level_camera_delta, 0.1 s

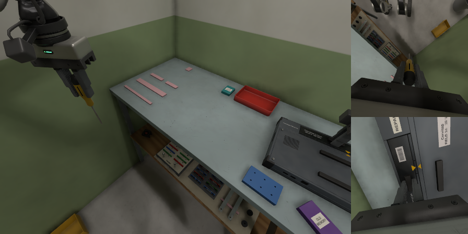R 546 412 281, 1 100 1, -61 1 -79, 14. L -231 218 294, 0 100 0, -99 0 12, 23. Base. Camera 1311, 0 73 69, 100 0 0

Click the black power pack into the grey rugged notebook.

R499499500500500500514 L500500500500500500477 B500500500
